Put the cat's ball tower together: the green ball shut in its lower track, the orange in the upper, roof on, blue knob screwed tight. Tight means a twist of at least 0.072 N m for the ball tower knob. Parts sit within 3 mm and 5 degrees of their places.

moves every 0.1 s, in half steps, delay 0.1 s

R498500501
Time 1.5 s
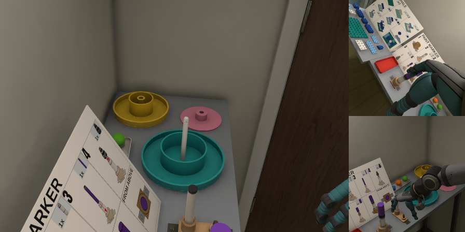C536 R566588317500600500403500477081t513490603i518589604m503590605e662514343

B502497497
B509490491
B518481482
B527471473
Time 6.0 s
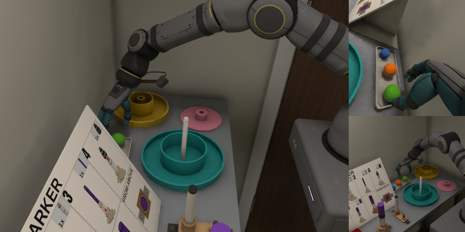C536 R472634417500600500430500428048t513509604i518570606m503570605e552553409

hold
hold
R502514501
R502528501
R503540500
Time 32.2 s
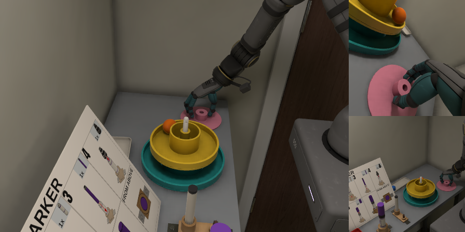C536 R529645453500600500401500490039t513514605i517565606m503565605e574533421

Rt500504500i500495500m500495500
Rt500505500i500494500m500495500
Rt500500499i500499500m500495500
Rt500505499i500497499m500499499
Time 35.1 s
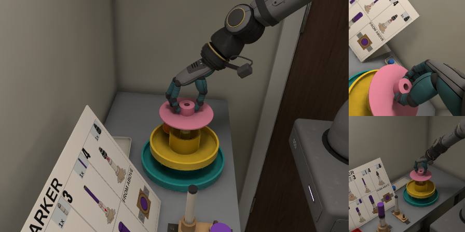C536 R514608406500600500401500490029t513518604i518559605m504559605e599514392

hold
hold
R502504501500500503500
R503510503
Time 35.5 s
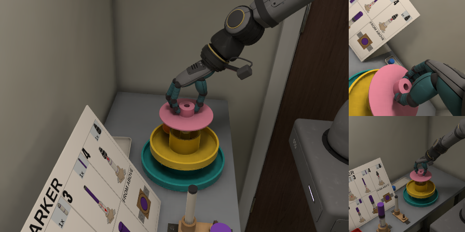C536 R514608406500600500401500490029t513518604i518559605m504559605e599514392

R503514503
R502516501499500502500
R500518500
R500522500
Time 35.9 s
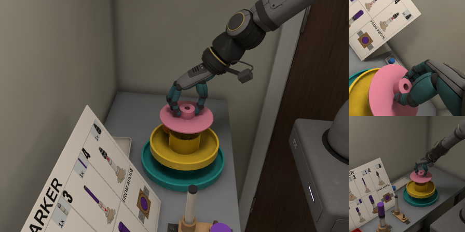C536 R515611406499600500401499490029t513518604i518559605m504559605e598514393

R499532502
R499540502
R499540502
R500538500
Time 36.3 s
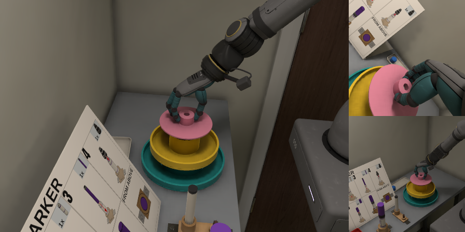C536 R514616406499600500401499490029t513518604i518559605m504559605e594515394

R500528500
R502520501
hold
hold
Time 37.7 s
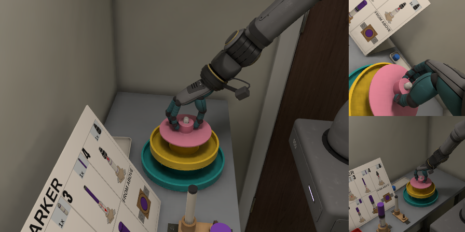C536 R515620406499600500401499490034t513516604i518562605m503562605e591516395

Rt500497500
Ri500502500
hold
R499488502t500497500i500503500m500504500
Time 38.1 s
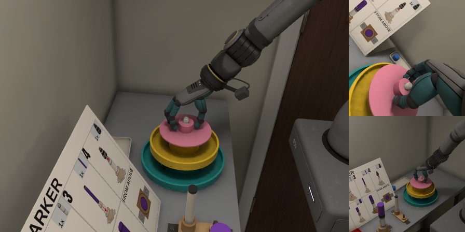C536 R514620406499600500401499490041t513513604i518566605m503566605e591516395

R500466500
R496436499m500503500
R488406495
R466412488t500503500i500498500m500499500
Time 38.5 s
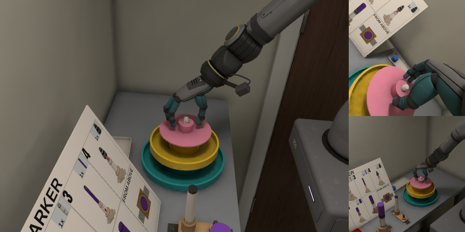C536 R514615405499600499401498489046t513510604i518569605m503569605e596515393

R436446473t501509500i500495500m500497500
R413498464t500502500i500499500m500499500
R398544457t500507500i500496500m500497500
R395572455t500497500i500501500m500499500
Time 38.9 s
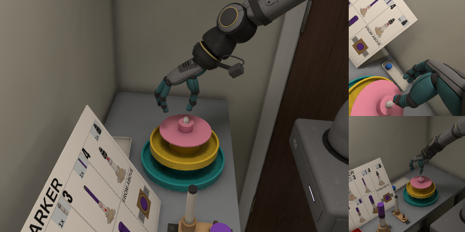C536 R507606403499600500401499489039t513515604i518566605m503567605e595515392

R395588455500500500500
R398592455i500501500
R398596455500502500500t500498500
R403594457
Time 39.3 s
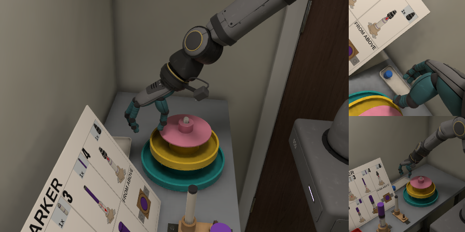C536 R489620395500600500401500489041t513513604i518566605m503566605e573524393

R414588460
R430576468500500500500
R452562479
R470546489
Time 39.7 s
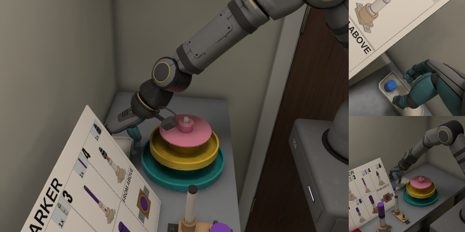C536 R476633389500600500401500490041t513513604i518566605m503566605e560535390

hold
hold
hold
hold
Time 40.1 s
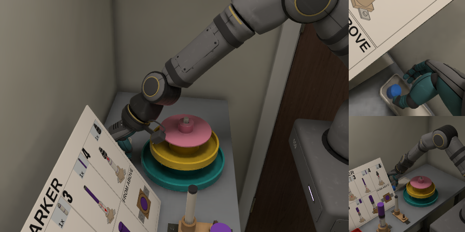C536 R474637388500600500401500490041t513513604i518566605m503566605e558538391

hold
R500510500
R500520500
R499528502
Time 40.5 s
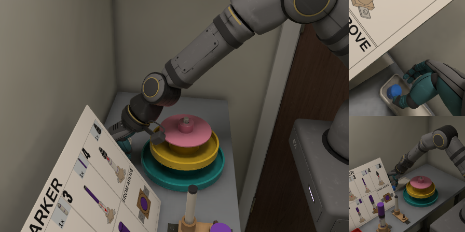C536 R474638388500600500401500490041t513513604i518566605m503566605e557538391

R500530503
R499524502
R502520501t500503500i500497500m500497500
R500514500t500505500i500495500m500495500
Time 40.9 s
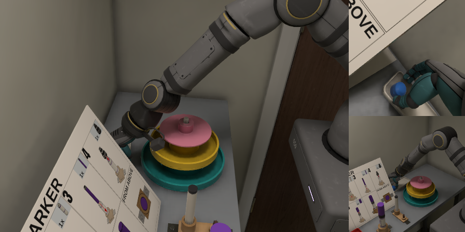C536 R474642388500600500401500490041t513513604i518566605m503566605e555541394

Ri500495500
Rt500505500i500494500m500495500
R500502500t500504500i500495500m500495500
Rt500504500i500494500m500495500
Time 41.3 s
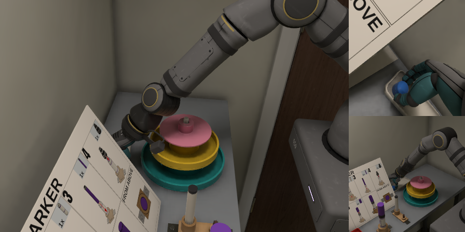C536 R474643388500600500401500490030t513518604i518560605m503561605e555541395

Rt500504500i500494500m500495500
Rt500499500i500499500m500495500
Rt500503499i500497499m500499499
Rt501513497i499492497m500498498
Rt502521494i499487496m500496498
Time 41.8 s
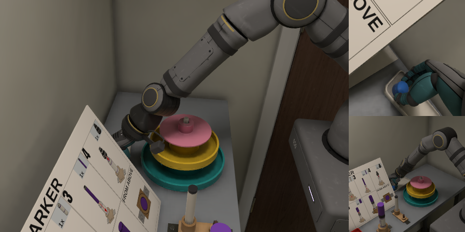C536 R474644388500600500401500490026t513518605i518557606m503556606e555541395

R502496501t501517496i499490497
R502476501
R500450500500496500500i500489497
R500422500500470500500t501516496
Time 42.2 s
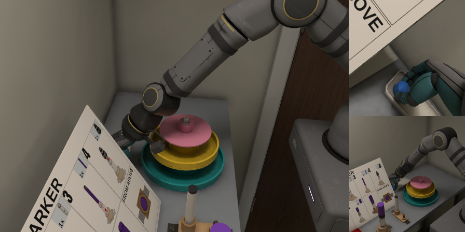C536 R474643389500600500401500490023t513520604i518556605m503556605e555541394

R499402502500440500500
R500392503500414500500t501517495
R505390507500400500500t502519494i499487496m501494498
R514396509500394500500t502521494i499486496
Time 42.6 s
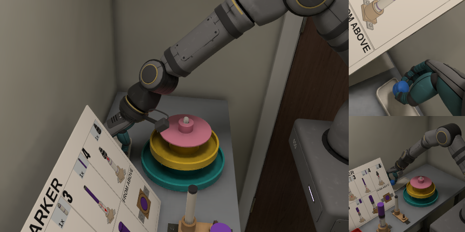C536 R474628388500600500408500461023t512521604i519556605m503556605e560535398

R526406516500392500500m501493498
R542422522500392500500
R555438527498392499500i498486495
R570454534498392499500
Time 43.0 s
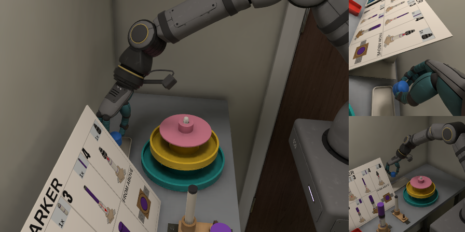C536 R478615390500600501442501418023t512521604i519556606m504556605e561536405

R581468540498392499500
R591478544498392499500
R597482546498392499500
R604486550498396499500e508496509
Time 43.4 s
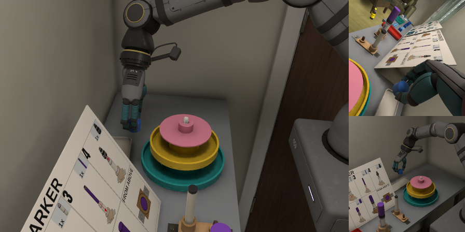C536 R488610395499600501488501401023t512521604i518556605m503556605e561538409

R609486551500402497500
R607490549500404497500t503521493
R600492546500406497500
R578498538500412497500
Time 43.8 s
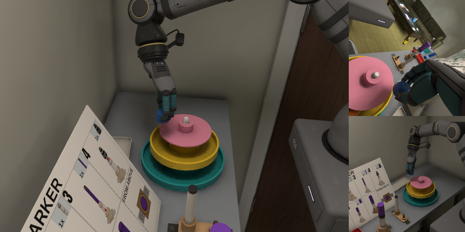C536 R506608402499600500545501411023t513521604i518556605m503556605e564535410

R555502527500420497500
R531504515500444497500
hold
hold
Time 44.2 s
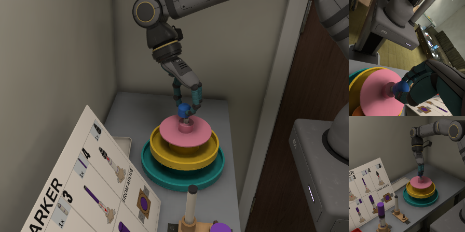C536 R514608406499600500574501433023t513521604i518556605m503556605e565534409

R502500501500494500500
hold
hold
hold
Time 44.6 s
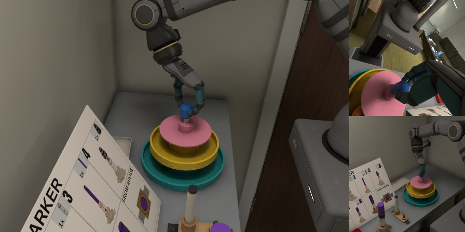C536 R515608407500600500578500437023t513521604i518556605m503556605e565535409

R501504498
R501510498
R501512498
R501514498
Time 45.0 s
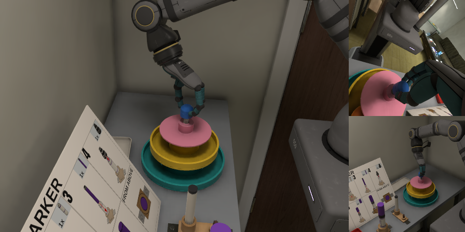C536 R515609406500600500578500438023t513521604i518556605m503556605e564535409

R500512500
R500510500
R500508500
R500508500500504500500
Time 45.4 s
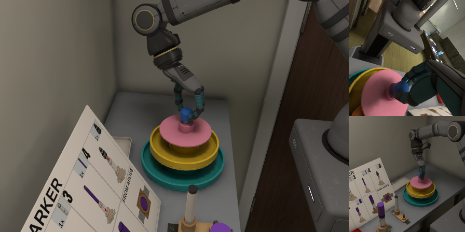C536 R515611406500600500578500437023t513521604i518556605m503556605e564535409

R500506500500522500500
R500504500500546500500
R500504500500582500500
R501504498500614500500
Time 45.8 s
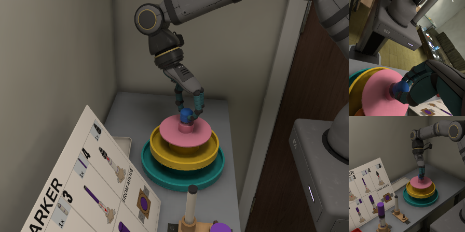C536 R515611406500600500570500428023t513520604i518556605m504556605e565535410

R500504500500636500500
R500504500500646500500
R500504500498650499500
R500504500498652499500
